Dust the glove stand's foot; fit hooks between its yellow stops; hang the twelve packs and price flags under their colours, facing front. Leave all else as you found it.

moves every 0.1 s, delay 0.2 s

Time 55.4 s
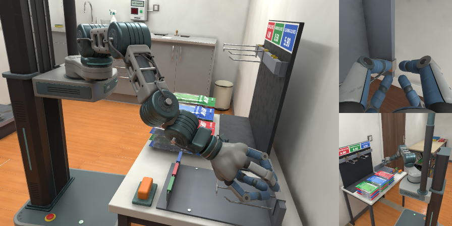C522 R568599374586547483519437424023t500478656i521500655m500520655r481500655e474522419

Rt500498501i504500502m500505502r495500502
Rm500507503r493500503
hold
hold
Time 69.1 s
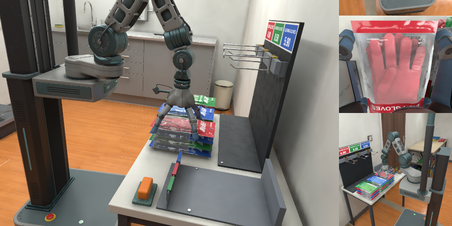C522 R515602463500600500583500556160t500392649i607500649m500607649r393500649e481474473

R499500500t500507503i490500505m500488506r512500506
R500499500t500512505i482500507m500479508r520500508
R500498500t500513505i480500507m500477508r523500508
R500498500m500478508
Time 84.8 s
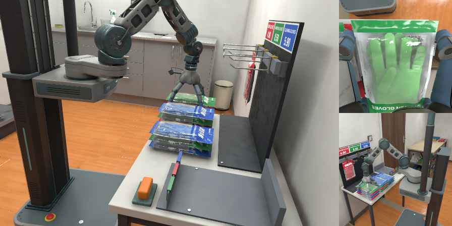C522 R528601542499600500583500556160t500395651i606500650m500606650r394500651e487483514

R500499500t500510504i482500507m500482507r518500507
Rt500515507i475500509m500475509r525500509
Rt500514506i478500508
Rm500480507
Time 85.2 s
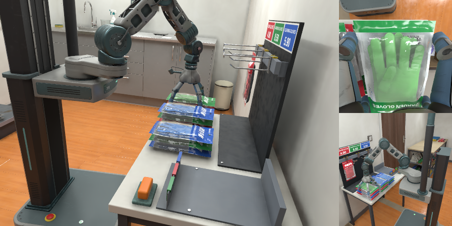C522 R528601542499600500583501556160t500399652i600500653m500601652r400500653e487483514

hold
Rt500509503
R500499500m500485505
R500493500r515499504
R500486500500500499500i489499503r514499504
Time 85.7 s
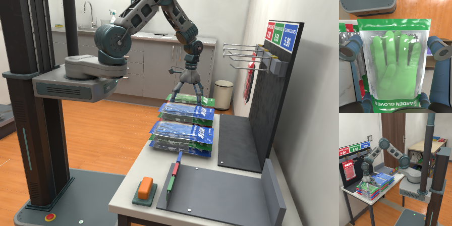C522 R528601542499600500583501556160t500406655i592500656m500593655r407500656e487483514

R500481499499500496500t500506502i490499503r513499504
R500478497498500492500t500506502i490499503r513499504
R500477494497500487500i491499503r513499504
R501476488496500484500i491499502r512499503
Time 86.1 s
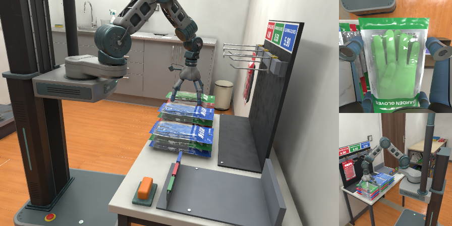C522 R528595541503600500583498556160t500408655i590500657m500591656r409500657e482478512

R502476483495500482500i491499502r512499503
R504478479495500481500t500506502i492499502r512499503
R504481477496500481500i492499503m499490503r512499504
R504483476496500481500i492498503r512498504
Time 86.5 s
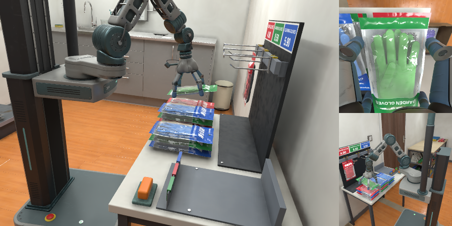C522 R530585536526596495580481556160t500408656i589500657m500591656r410500657e470471508

R504485475495500481500i492498503m499490503r512498504
R504487474495500482500i492498502m499490503r512498503e485499493
R505489473495501482500i492498502m499490503r512498503
R505491471496501481500i492498502m499490503r512498503
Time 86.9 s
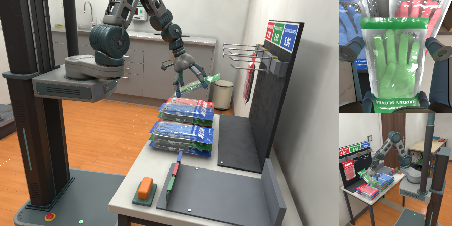C522 R532578526552585490572463558160t500409656i589500657m500591656r410500657e462468503

R505493473495500481500i492498502m499490503r511498503e493507505
R506493472495500481500i492498502m499490503r511498503e494513506
R505493471495500481500i492498502m499490503r511498503e495520509
R505494472496500481500t500506502i492498502m499490503r511498503e496525510
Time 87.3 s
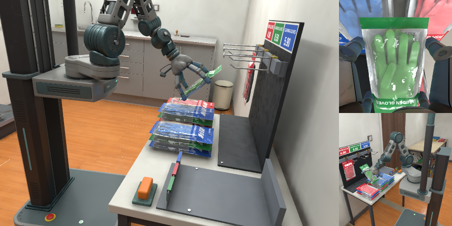C522 R536574514573567486560448560160t500409656i589500657m500591656r411500657e459471504

R505495475496500483500i492498502m499490503r511498503e499527511
R504495477496500485500i492498502m499490503r511498503e503527513
R504496481497500487500i492498502m499490503r511498503
R503498486498500490500i492498503m499490503r511498503
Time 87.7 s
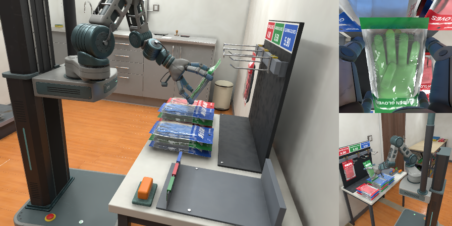C522 R539571503587546483545437563160t500409656i589500657m500591656r411500657e458481509

R501499492i492498503m499490503r511498503
Ri492498503m499491503r511498503
Ri492498502m499491503r511498503
Ri492498502m499491503r511498503
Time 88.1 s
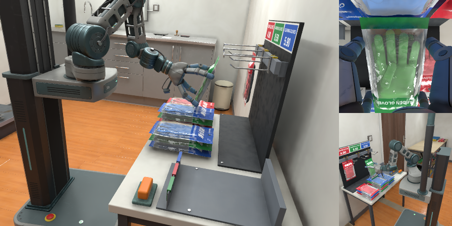C522 R540569498592535482538434565160t500410656i589500657m500591656r411500657e460486511

Rt500506502i492498502m499491503r511497503
R502496500i492497502m499491503r511497503
R504488499i492497502m499491503r511497503
R507486498501500500500i492497502m499491503r511497503
R510491497i492497502m499491502r511497503
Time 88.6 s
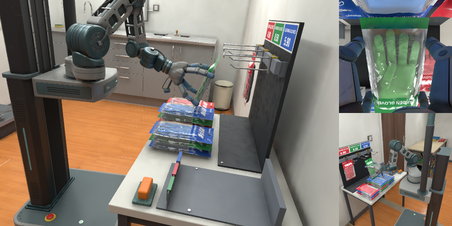C522 R541567498592535482538434565160t500410656i589500657m500591657r411500657e459485509

R514496496i493497502m499491502r511497503
R516497496i493497502m499491502r511497503
R515498497i493497502m499491503r511497503
R515499497t500507502i492497502m499491503r511497503
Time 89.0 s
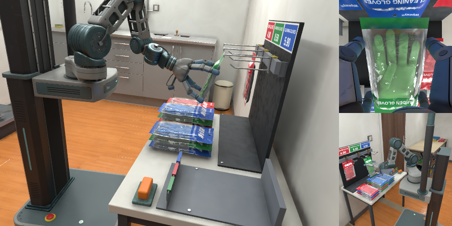C522 R546565496592535482538433564160t500410656i589500657m500591656r411500657e462482506

R513501496i492497502m499491503r511497503
R512503497i492497502m499491503r511497503
R512505497500500499500i492497503m499491503r511497503
R513507497499500497500i492497503m499491503r511497503
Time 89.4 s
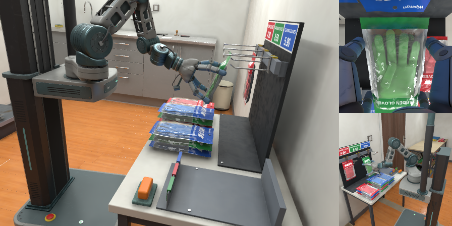C522 R552565495592535482538433564160t500410656i589500656m500591656r411500657e466482505

R518506496499500495500i492497503m499491503r511497503
R524504494499500494500i492497502m499491503r511497503
R531503493499500493500i492497502m499491503r511497503
R535502492498500493500i492497502m499491503r511497503
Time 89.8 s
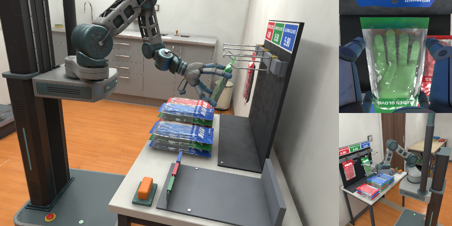C522 R560567494594529482534432565160t500410656i589500657m500591656r411500657e473489506

R538502491498500493500i492497502m499491503r510497503
R538501491498500493500i492497502m499491503r510497503
R537501491499500493500i492497502m499491503r510497503
R533501493499499493500i492497502m499491503r510497503
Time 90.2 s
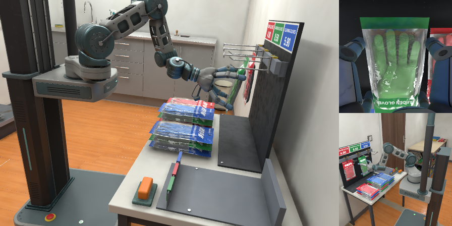C522 R575568491596519481527430566160t500411656i589500657m500591656r411500657e484498505

R524501495499499494500i492497503m499491503r510497503
R511500497i492497503m499491503r510497503
Ri492497503m499491503r510497503
Ri492497502m499491503r510497503
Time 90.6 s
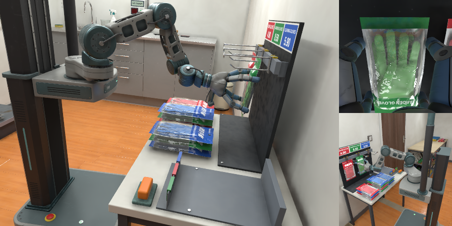C522 R585568488598512481521429567160t500411656i589500657m500591656r411500657e491504503

Ri492497502m499491503r510497503
Rt500505502i494498502m499493502r508498502
Rt500502501i498499501m500498501r503499501
R499500501t500499500i501500500m500501500r499500500
Rt500497500i503500500m500503500r497500500
R498500501t500495500i505500500m500505500r495500500
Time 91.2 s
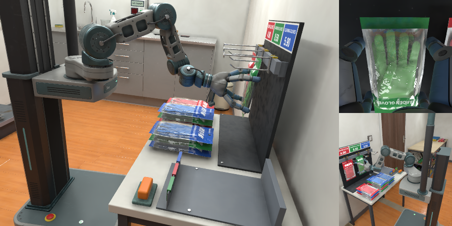C522 R585568489598512481521429567160t500409656i591500657m500592656r410500657e490504503

R496500501t500485493i515500493m500514493r484500493
R494500501t500477485i523500485m500522485r476500484
R490500502t500484489i516500489m500515489r484500489
R485500503t500494496i507500495m500506495r493500495
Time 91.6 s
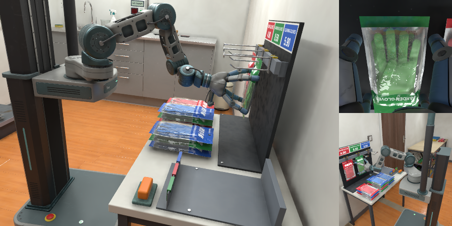C522 R584568489598512481521429567160t500393649i605500651m500606650r395500651e490504503

R481499504500500503500t500501501
R479499505501500507500t500502501r501500500
R477499505503500512500i499500500r501500500
R475500505504501516500
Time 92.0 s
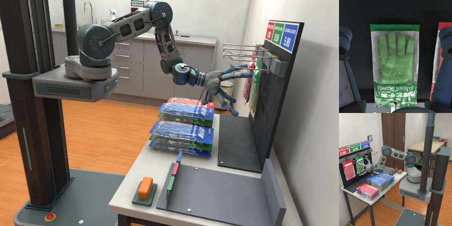C522 R576568491597516482524430567160t500388645i612500645m500612645r388500645e485500505

R473500506504500518500
R472501507504500519500
R471501506504500519500
R471501507504500519500
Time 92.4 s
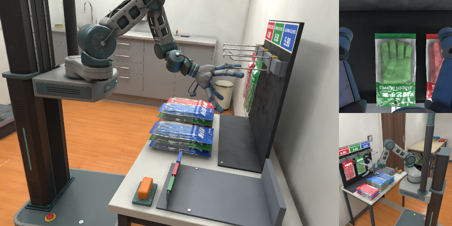C522 R565569492590539483541434563160t500388645i611500645m500612645r388500645e476483501

R471502507504499519500
R472502507504499520500
R472503507504500520500
R472504508504500519500
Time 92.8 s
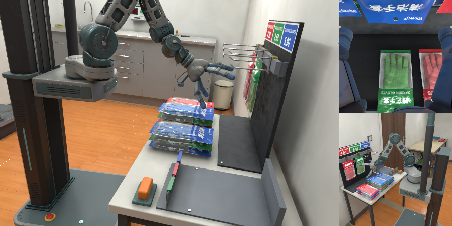C522 R552570495577563485557445561160t500388645i611500645m500612645r388500645e466471493

R472505507504500519500
R473506506505499519500
R474508507505499520500
R474510506504500520500
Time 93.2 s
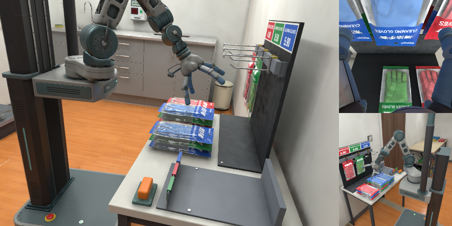C522 R540573497557581489570459559160t500388645i612500645m500612645r388500645e459467487

R475512507504500519500
R476515506504500519500
R478518505504500519500
R480519505504500519500
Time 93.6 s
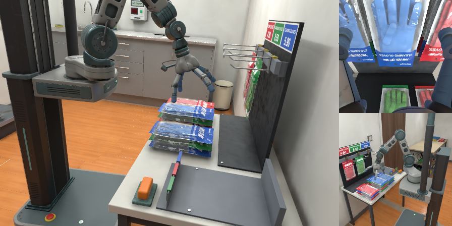C522 R528578500533594493579476557160t500388645i612500645m500612645r388500645e459466485

R484519504504500517500
R489519502504500515500
R493518501503499512500e519513498
R497514500503499509500e518512498
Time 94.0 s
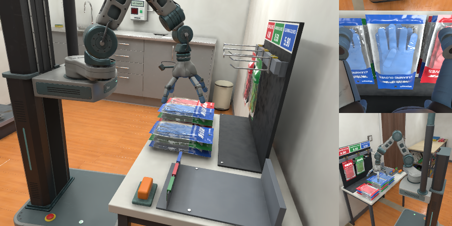C522 R521586501509600498582494556160t500388645i612500645m500612645r388500645e467470486

R498508500502500505500e511507499
hold
hold
hold
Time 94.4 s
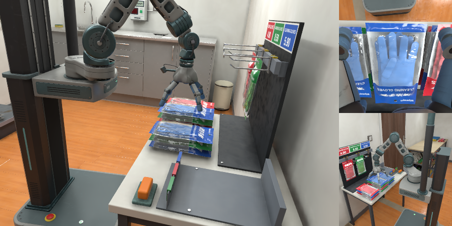C522 R520590501500600500582500557160t500388645i612500645m500612645r388500645e472473486

hold
hold
hold
R500510500
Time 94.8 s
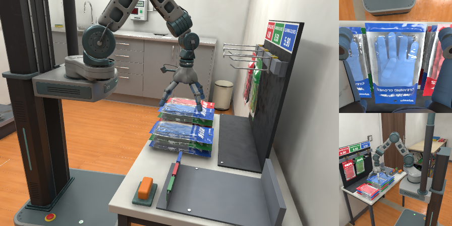C522 R520590501500600500582500557160t500388645i612500645m500612645r388500645e472473486

R501519500500501501500
R501522500
R500519501
R499516500
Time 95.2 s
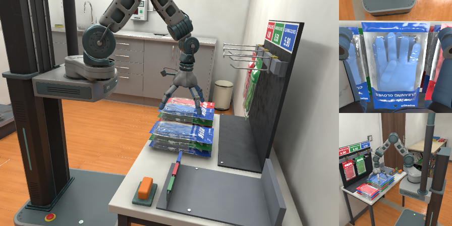C522 R520596501499600500583501556160t500388645i612500645m500612645r388500645e476476487

R499514500
R500509500
R500503500
hold
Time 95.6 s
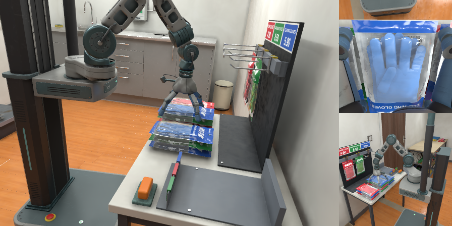C522 R520602502499600500583501556160t500388645i612500645m500612645r388500645e480478489

hold
hold
hold
hold
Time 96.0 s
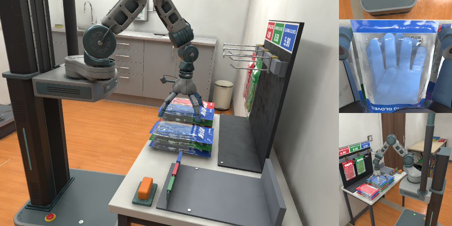C522 R520602502500600500583500556160t500388645i612500645m500612645r388500645e480478488

hold
hold
hold
hold
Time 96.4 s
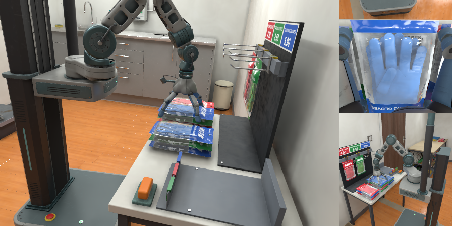C522 R520602502500600500583500556160t500388645i612500645m500612645r388500645e480478488

hold
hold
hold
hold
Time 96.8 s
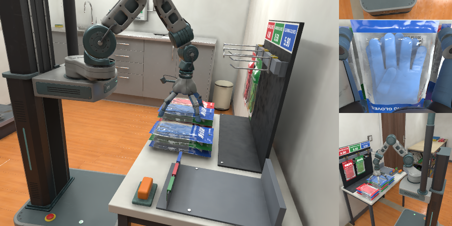C522 R520602502500600500583500556160t500388645i612500645m500612645r388500645e480478488

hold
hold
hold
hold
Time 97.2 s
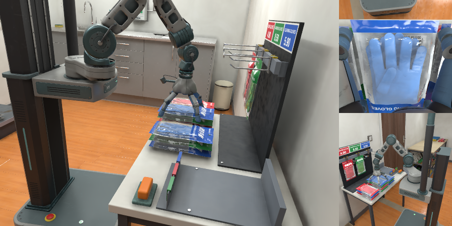C522 R520602502500600500583500556160t500388645i612500645m500612645r388500645e480478488

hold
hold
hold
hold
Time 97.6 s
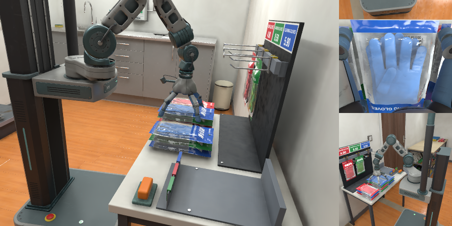C522 R520602502500600500583500556160t500388645i612500645m500612645r388500645e480478488

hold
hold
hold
R500499500t500507506i493500506m500492506r507500506
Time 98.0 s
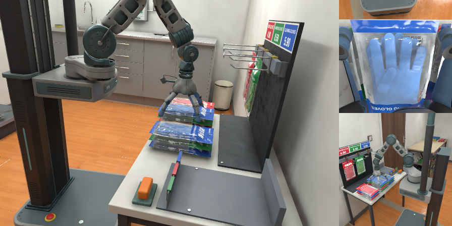C522 R520602502500600500583500556160t500388645i612500645m500612645r388500645e480478488

R500498500t500512509i488500509m500488509r512500509
R500498500t500512508i488500508m500488508r513500508
R500498500t500503501i496500502m500497501r505500502
R500499500t500507503i488500505m500489505r512500505
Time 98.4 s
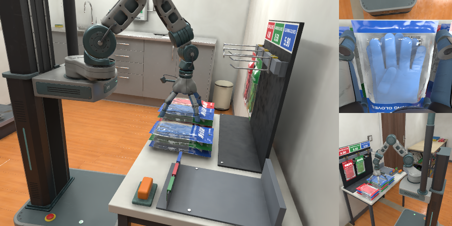C522 R520601502500600500583500556160t500396651i606500650m500606650r395500651e479478488

R500499500t500513505i478500508m500479508r521500508
Rt500515506i475500509m500476509r524500509
Ri478500508
hold
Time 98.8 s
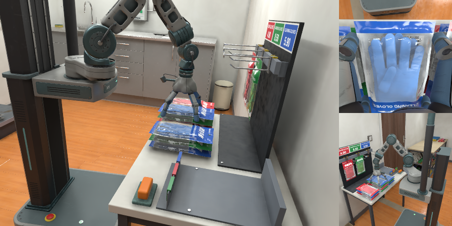C522 R520601502500600500583500556160t500401653i599500653m500599653r401500653e479478488

hold
Rt500509503
R500499500
R500493500m500486504
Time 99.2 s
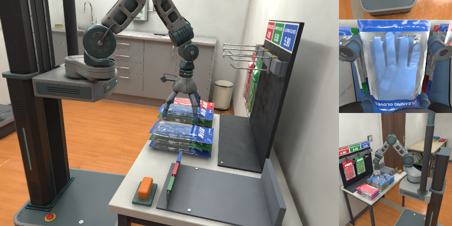C522 R520601502500600500583500556160t500406655i592500656m500593656r407500656e479478488

R500486500499500499500r514500504
R500481499499500495500
R500479497498500491500t500506502
R500477493497500487500t500506502
